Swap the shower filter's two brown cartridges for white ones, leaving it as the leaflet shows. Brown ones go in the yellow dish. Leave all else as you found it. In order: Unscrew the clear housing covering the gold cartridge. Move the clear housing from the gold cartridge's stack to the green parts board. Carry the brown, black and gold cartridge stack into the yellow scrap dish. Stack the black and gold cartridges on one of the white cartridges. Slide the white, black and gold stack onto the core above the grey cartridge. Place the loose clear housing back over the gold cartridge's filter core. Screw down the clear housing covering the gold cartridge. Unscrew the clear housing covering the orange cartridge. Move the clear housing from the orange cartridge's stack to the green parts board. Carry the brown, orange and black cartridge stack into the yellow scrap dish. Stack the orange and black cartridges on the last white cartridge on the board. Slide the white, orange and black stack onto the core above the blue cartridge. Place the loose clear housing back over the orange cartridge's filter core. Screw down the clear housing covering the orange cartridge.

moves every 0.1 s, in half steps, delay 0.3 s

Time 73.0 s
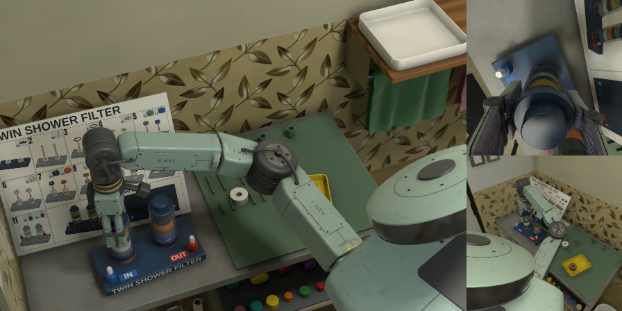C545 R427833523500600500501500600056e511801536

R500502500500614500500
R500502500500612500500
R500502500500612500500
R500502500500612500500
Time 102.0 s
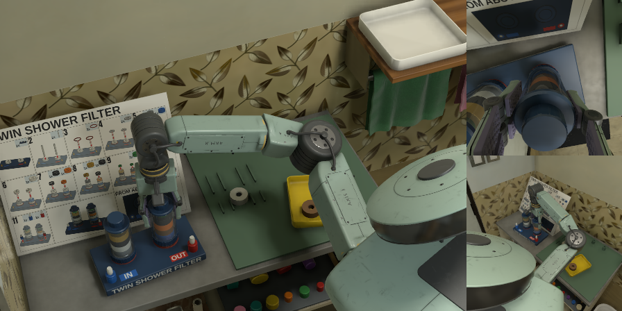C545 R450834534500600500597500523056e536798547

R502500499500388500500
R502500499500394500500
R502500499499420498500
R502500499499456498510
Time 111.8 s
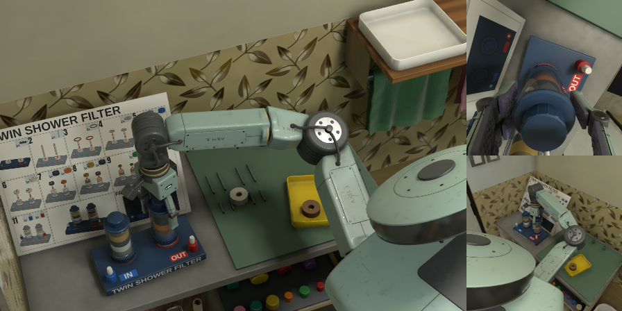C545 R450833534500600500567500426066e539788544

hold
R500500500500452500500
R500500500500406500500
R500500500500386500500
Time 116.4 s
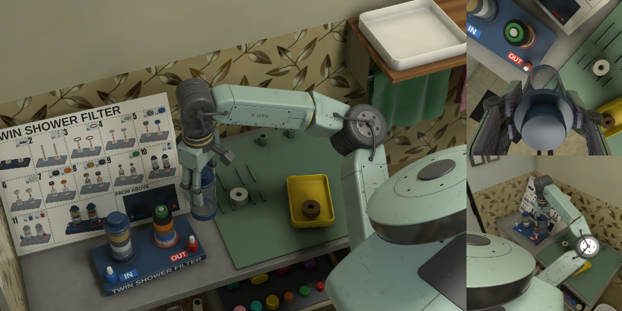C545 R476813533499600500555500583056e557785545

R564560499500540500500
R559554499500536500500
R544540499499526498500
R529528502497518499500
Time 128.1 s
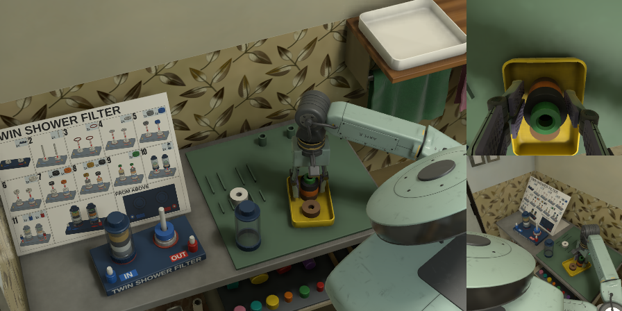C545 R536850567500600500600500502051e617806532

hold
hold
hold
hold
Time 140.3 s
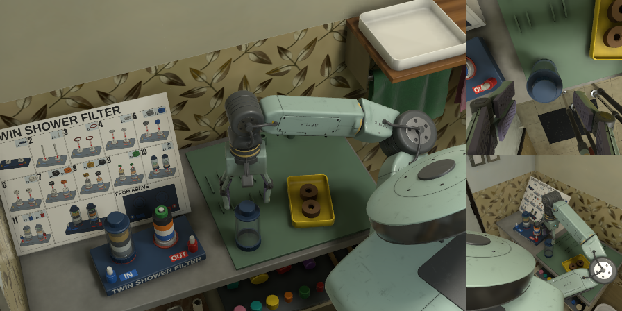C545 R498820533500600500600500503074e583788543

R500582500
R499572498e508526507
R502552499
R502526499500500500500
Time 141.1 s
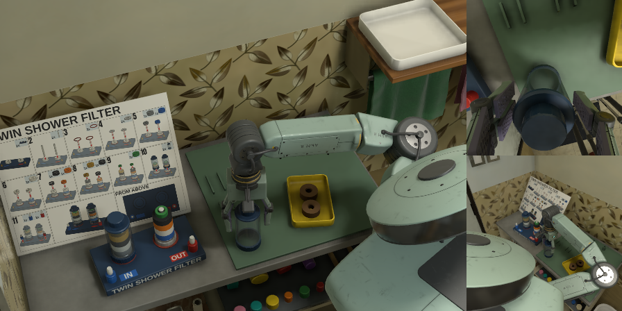C545 R498840533500600500600500503074e586796546

hold
hold
hold
hold
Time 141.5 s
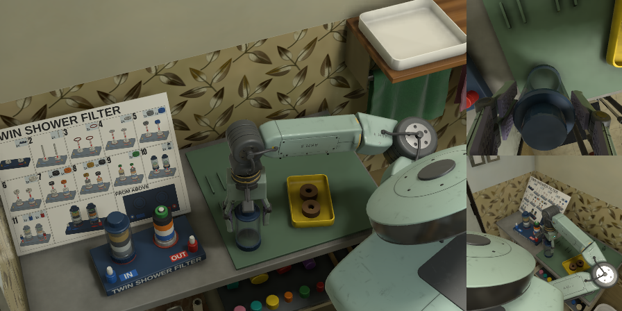C545 R498840533500600500600500503065e586796546

hold
hold
hold
hold
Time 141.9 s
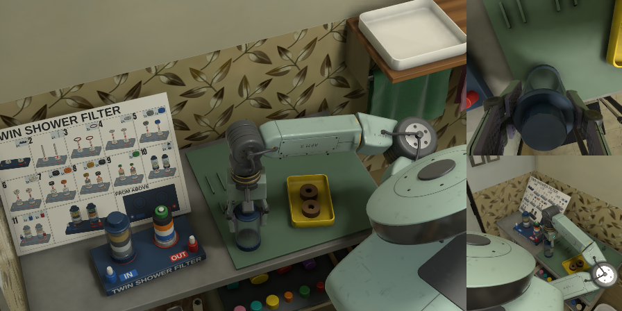C545 R498840533500600500600500503057e586796546

R498484501
R492466502
R473444499500492500500
R452428501500484500500
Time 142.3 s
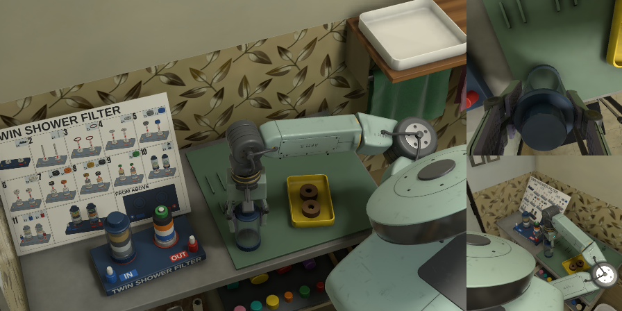C545 R498840533500600500600500503056e586796546

R432420501502478499500
R425424500502476499500
R420426500500474500500
R419428503501474502500
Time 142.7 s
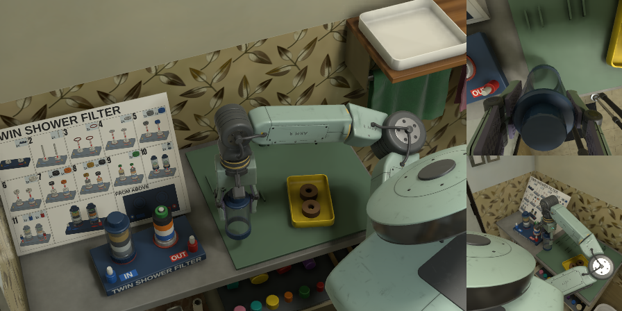C545 R493829533500600500600500509056e579791546

R415436502501472502500
R408446501503472501500
R401466500503472501500
R405490500503474501500
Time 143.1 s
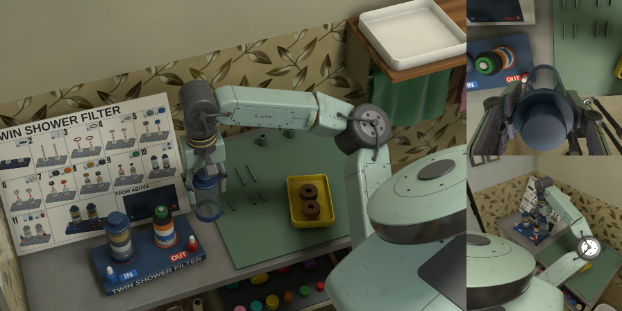C545 R476813533501600500596500527056e559784545

R426504502501480502500
R453508502501488502500
R478506501501494502500
R494504501
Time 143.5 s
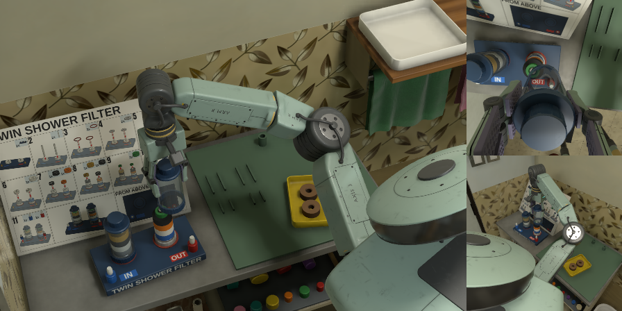C545 R457805533501600500589499546056e538782540

hold
hold
R501514502
R501530502
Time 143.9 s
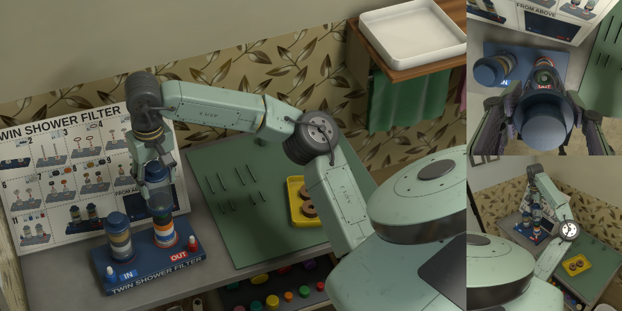C545 R450806534500600500586499551056e532783539

R501542502
R502548499
R502566499
R500578500
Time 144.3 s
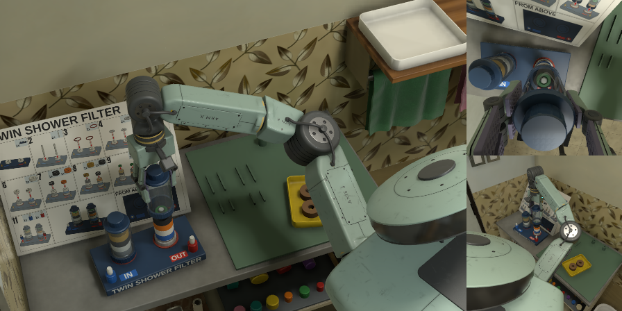C545 R450809534500600500586500551056e533784540

R500572500
R500558500e512522512
R500538500
R500524500
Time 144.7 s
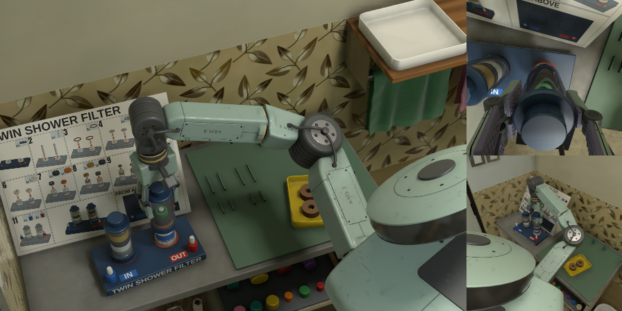C545 R450825534500600500586499551056e535790544

R500512500
hold
hold
R500502500500544500500
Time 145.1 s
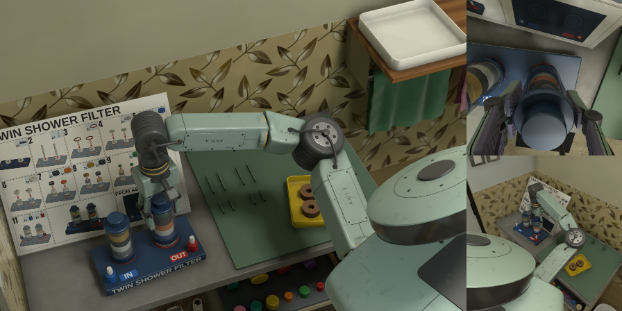C545 R450832534500600500586500551056e537794546

R500502500500586500500
R500502500500606500500
R500502500500608500500
R500502500500606500500
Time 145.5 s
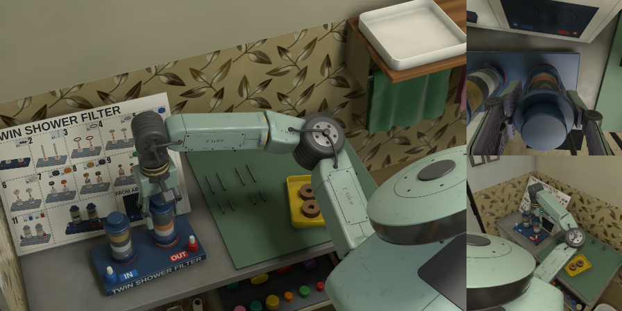C545 R450832534500600500591500541056e537794546

R501502502500608500500e504492498
R501502502500606500500
R501502502500608500500e504494498
R501502502500608500500e501504502
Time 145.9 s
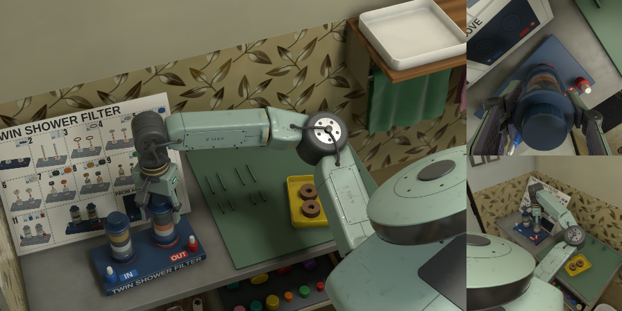C545 R450833534500600500594500465056e538788544

R501502502500608500500
R500502500500608500500e499506503
R503502501500606500500e499506503
R503502501500608500500e500508504
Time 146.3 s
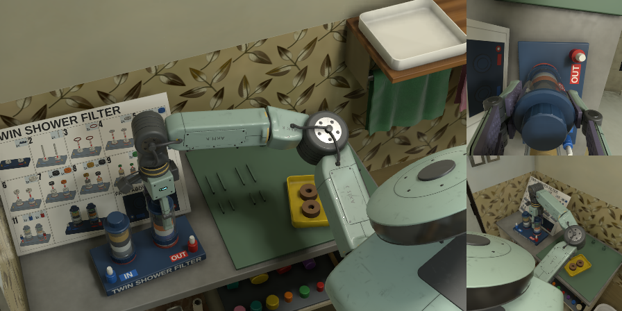C545 R450833534500600500542500409056e539788543

R503502501500606500500e499504503
R503502501500606500500
R503502501499608498500e500500500
R502502499499606498500e500502500
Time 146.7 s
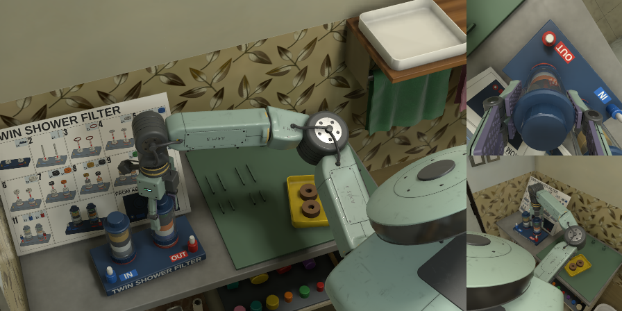C545 R450833534500600500457500410056e539788544

R502502499500608500500e499506503
R502502499500608500500e501504502
R502502499500606500500e500500500
R502502499500608500500e499504503
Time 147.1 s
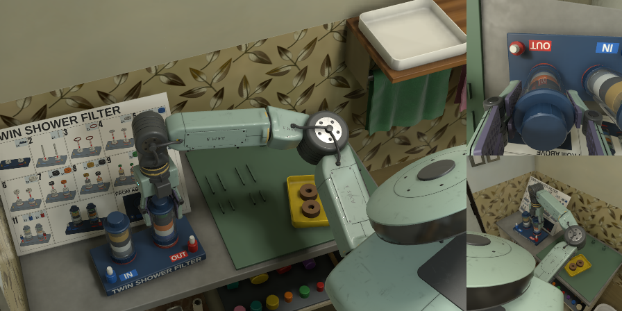C545 R450833534500600500410500457056e539788544

R502502499500606500500
R502502499500606500500
R502502499500602500500
R502502499500574500500e504486494
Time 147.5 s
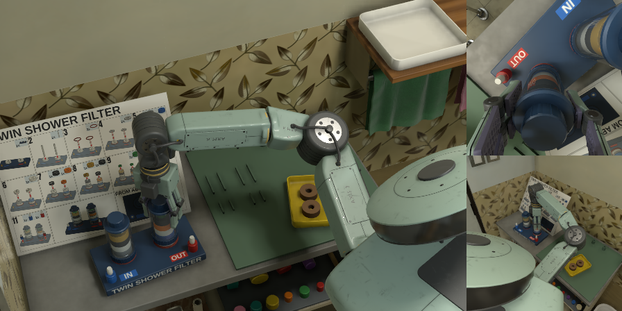C545 R450833534500600500410500543056e539788544

R502502499500544500510
R502502499500522500500
hold
hold
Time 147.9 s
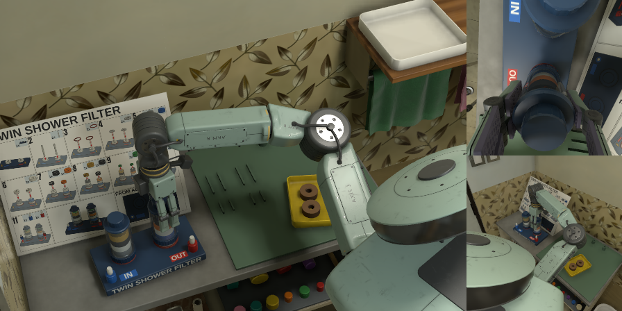C545 R450833534500600500449500586056e540784542

hold
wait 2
R500498500500454500500
R500500500500408500500
R498500501500388500500
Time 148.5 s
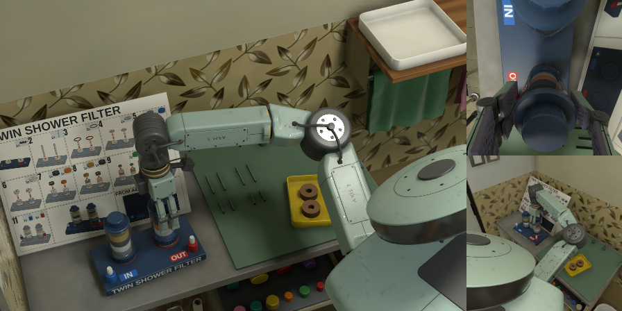C545 R451833534500600500457500590066e540784542

R498500501500384500500
R500500500500388500500
R501502497500386500500
R499500498500386500500
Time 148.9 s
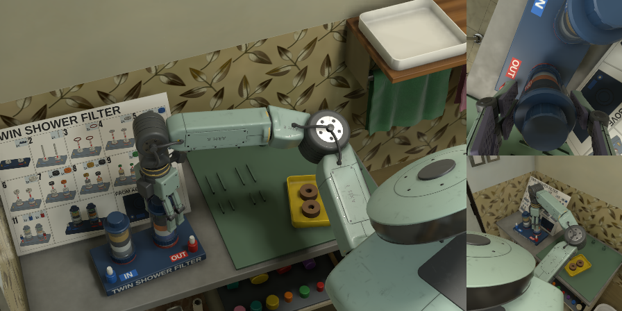C545 R450833534500600500417500556066e539788544

R500500500500384500500e486532509
R500500500500386500500
R500502500500386500500
R500500500502386499500e497498499
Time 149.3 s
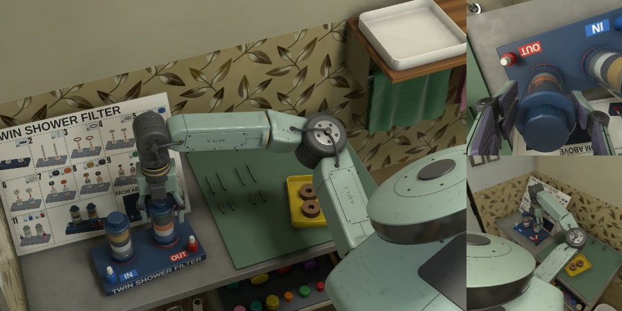C545 R450833534500600500403500478066e538793546

R500500500502384499500
R500500500500388500500e498502501
R500500500498386501500e502494499
R500500500500386500500
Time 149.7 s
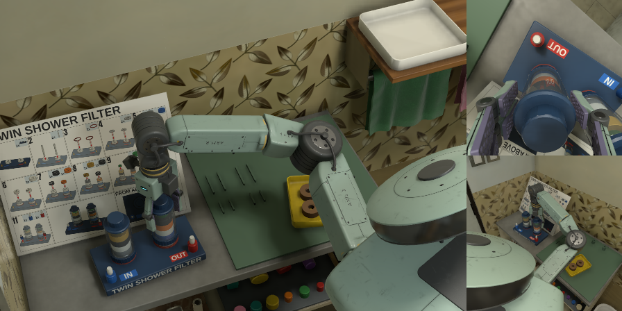C545 R450833534500600500452500412066e536798547

R500500500500384500500e498506501
R500500500500384500500e499496498
R501500502500384500500
R500498500500384500500e498504501
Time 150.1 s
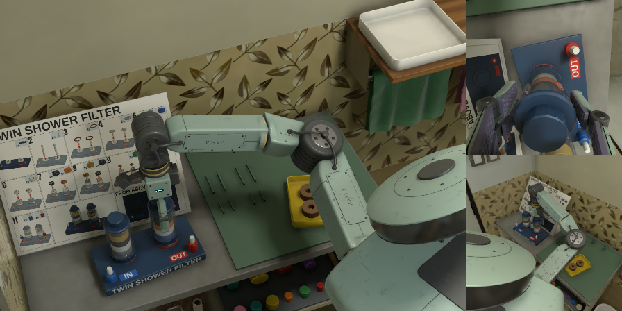C545 R450833534500600500531500405066e536797547

R499502498500388500500e501492497
R500502500500386500500
R500500500500386500500e498504501
R500500500500386500500e502494499
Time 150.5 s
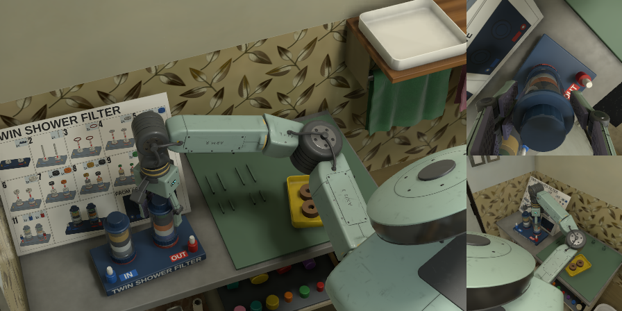C545 R450833534500600500592500460066e536798547

R500500500500386500500
R500498500500384500500e498504501
R498500501500386500500e504494498
R500500500500386500500
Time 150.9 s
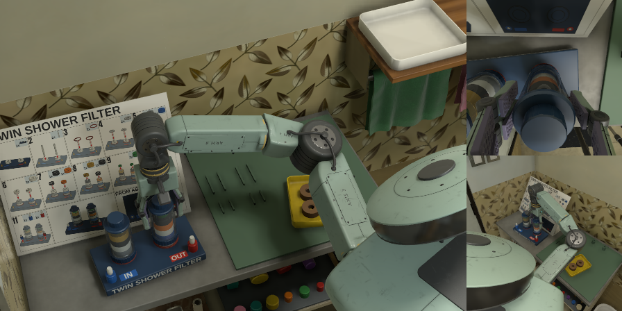C545 R450833534500600500595500530066e536797547

R500500500500394500481
R500500500500432500500
R500502500500472500500
hold
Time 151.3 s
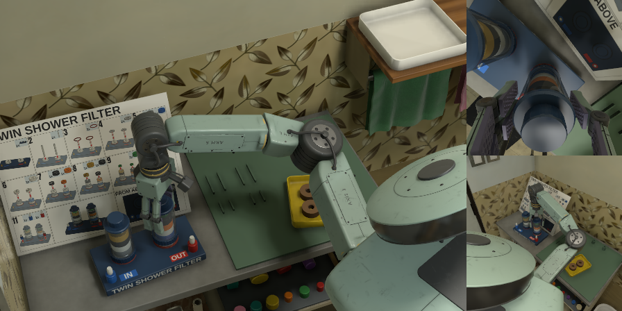C545 R450833534500600500531500595066e536797547

R500500500
hold
hold
R500500500500546500500
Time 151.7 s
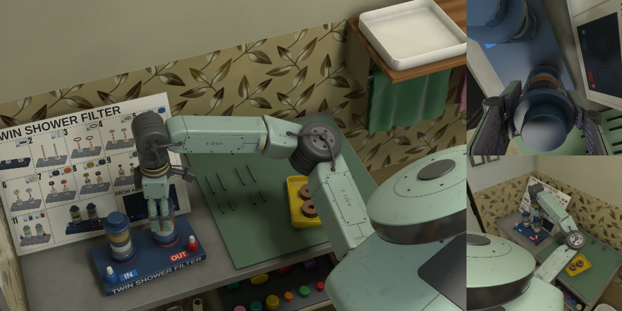C545 R450833534500600500501500600057e535800547

R500500500500590500500
R500500500500610500500
R500500500500612500500
R500500500500614500500e511468490
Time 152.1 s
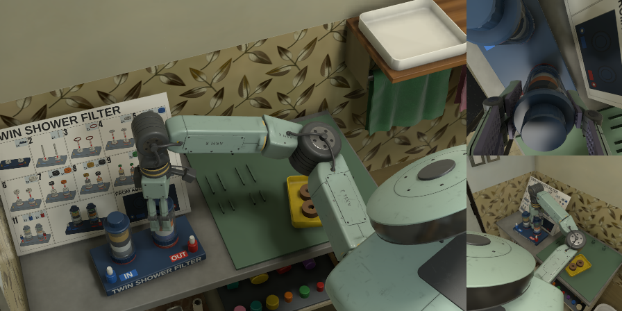C545 R450833534500600500513500599056e536799547

R500500500500614500500
R500500500500610500500
R500500500500612500500
R500500500500610500500e504484494
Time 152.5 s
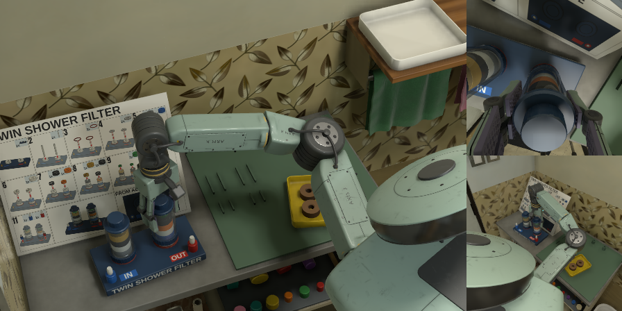C545 R450833534500600500574500567056e537794546

R500500500500612500500e501496497
R500500500500612500500e499496498
R500500500500612500500e496504502
R501500502500612500500
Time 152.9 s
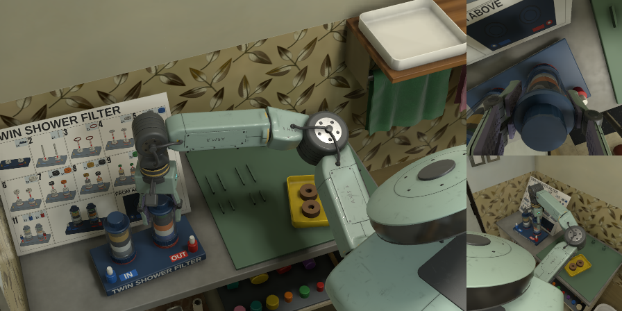C545 R450833534500600500598500482056e539788544

R501500502500612500500e498504501
R503500501500612500500
R502500499500610500500e501494497
R502500499500614500500e499504503
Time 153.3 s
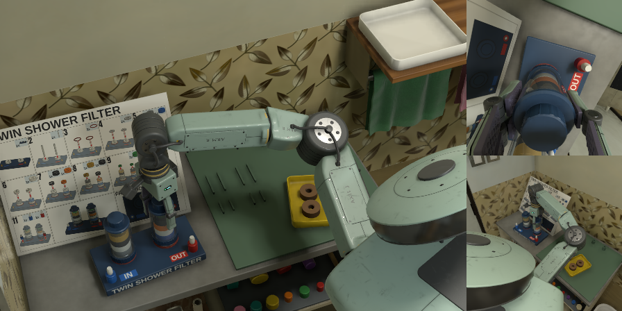C545 R450833534500600500555500416056e539788544

R502500499500612500500
R502500499500612500500e499504503
R503500501500612500500
R502500499500614500500e501504502
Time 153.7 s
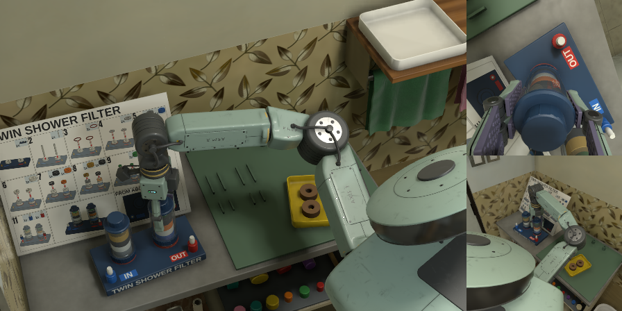C545 R450834534500600500477500403056e539788544

R502500499500612500500e501506502
R502500499498612501500e500500500
R502500499498612501500e501502502
R502500499498612501500
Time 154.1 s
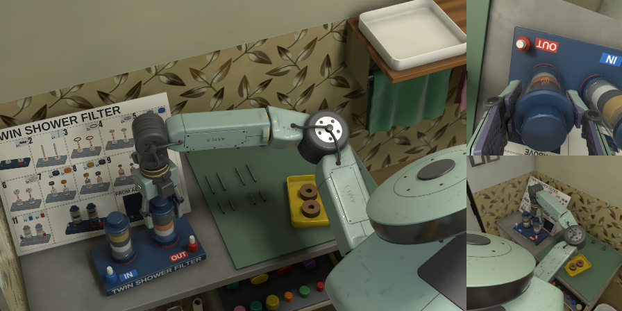C545 R450834534500600500413500450056e539788544

R502500499498610501500e502506504
R502500499500612500500e501504502
R502500499500606500500
R502500499500580500500
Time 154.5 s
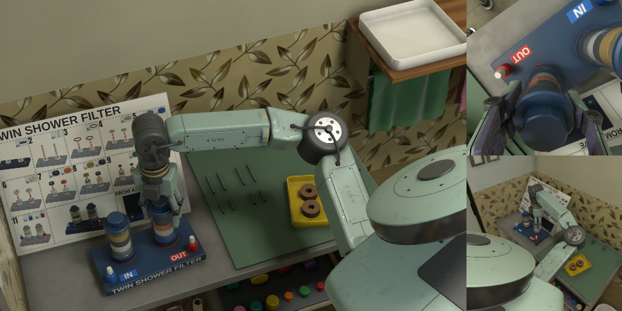C545 R450834534500600500402500520056e539787543

R502500499500548500510
R502500499500522500500
hold
hold
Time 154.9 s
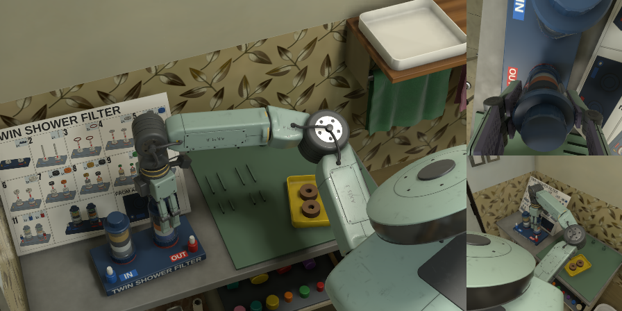C545 R450834534500600500447500585056e539786543

R498500501500500500500
hold
R500500500
hold
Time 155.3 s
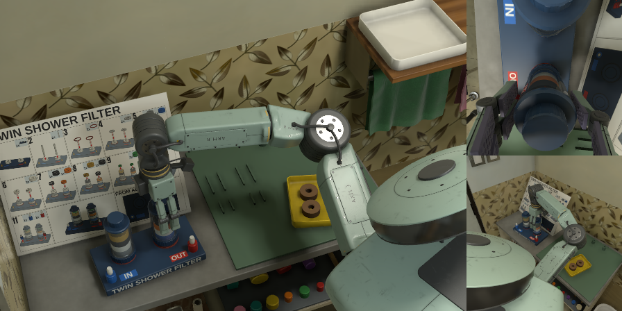C545 R451834534500600500456500590067e540785542

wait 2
R500500500500454500500
R500500500500408500500
R500500500500388500500
R500502500500388500500
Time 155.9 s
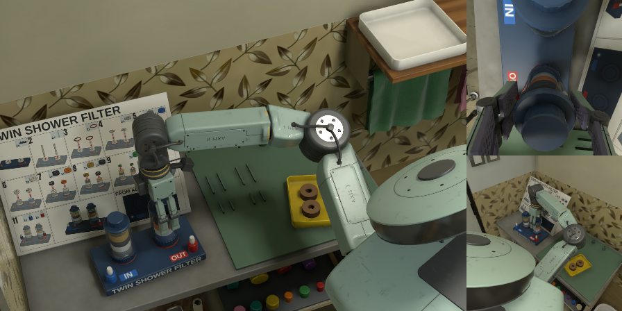C545 R450834534500600500456500590067e539785542

R500500500500384500500e491536513
R500500500500386500500
R500500500500384500500
R499502498500388500500
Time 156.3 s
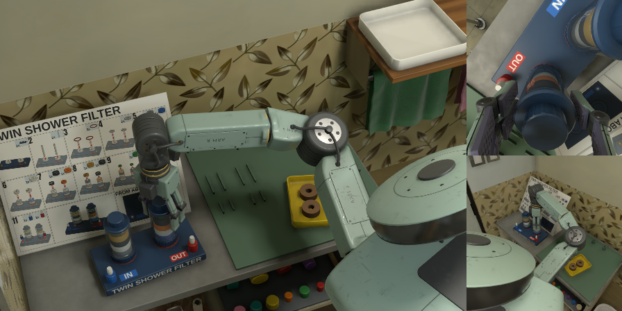C545 R450834534500600500407500537066e538790545

R499500498500386500500
R500502500500386500500e500500500
R501500502500388500500
R501498502500384500500e498504501
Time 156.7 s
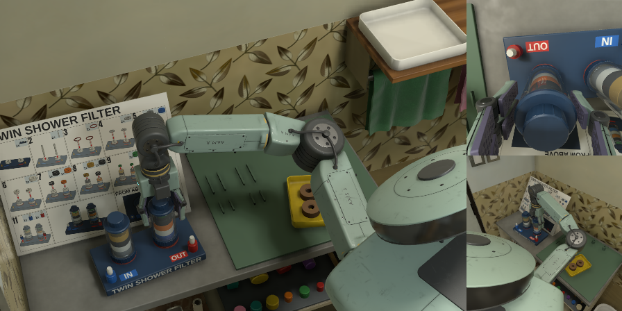C545 R450834534500600500410500457066e537797547

R500500500500388500500e499496498
R500500500500384500500
R500500500500386500500e498504501
R500500500500384500500e502494499
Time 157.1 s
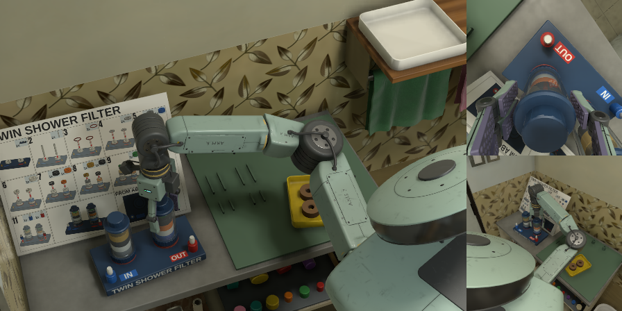C545 R451834534500600500471500404066e536798547

R500500500500386500500
R500500500500388500500e498504501
R500502500500386500500e501494497
R500500500500388500500
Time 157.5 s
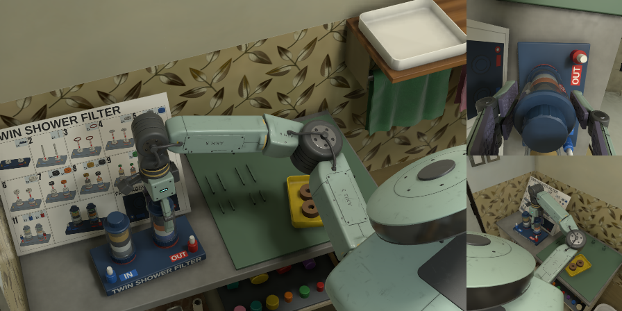C545 R450834534500600500552500414066e536797547

R500498500500388500500e498504501
R500500500500386500500e502494499
R500500500500386500500
R500500500500384500500e498504501
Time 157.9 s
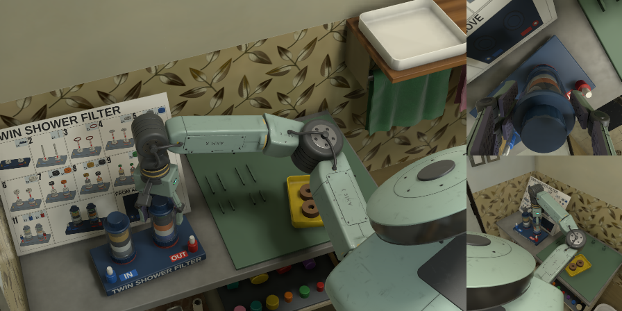C545 R450834534500600500598500480066e536798547

R498502501500386500500e502496499
R500500500500388500500
R502498499500386500500
R500500500500394500481
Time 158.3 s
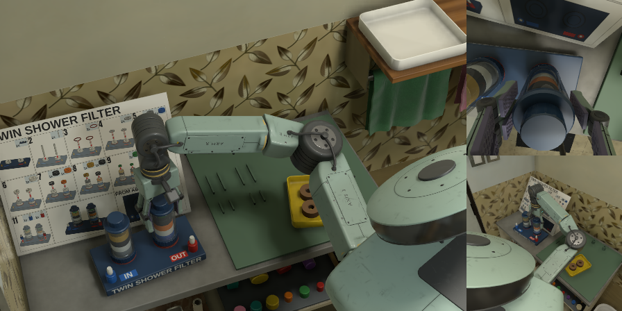C545 R450834534500600500580500560066e536798547

R500502500500430500500
R500500500500472500500
R500500500500494500500
hold
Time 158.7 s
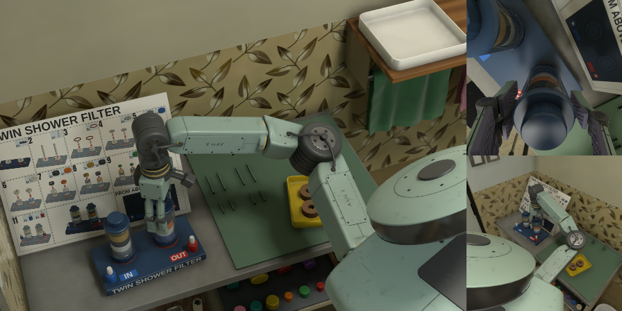C545 R451834534500600500513500599066e535800548

hold
hold
hold
R500500500500546500500
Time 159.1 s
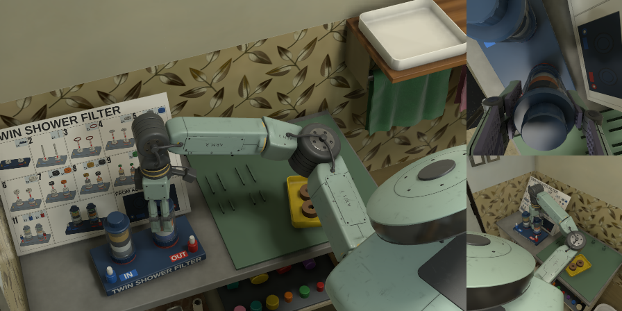C545 R451834534500600500500500600057e535801548

R500500500500592500500
R498500501500612500500e510470493
R498500501500612500500
R498500501500612500500
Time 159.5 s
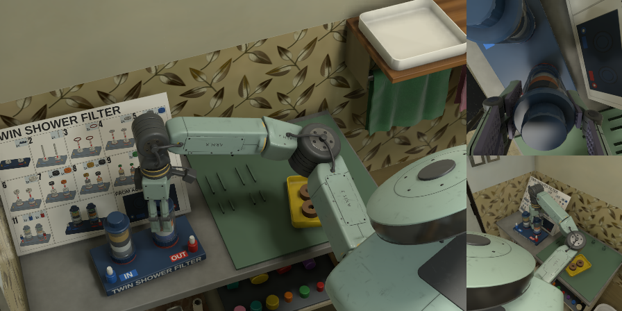C545 R451834534500600500511500599056e535801548

R501500502500612500500
R501500502500614500500
R501500502502612499500
R501500502502610499500
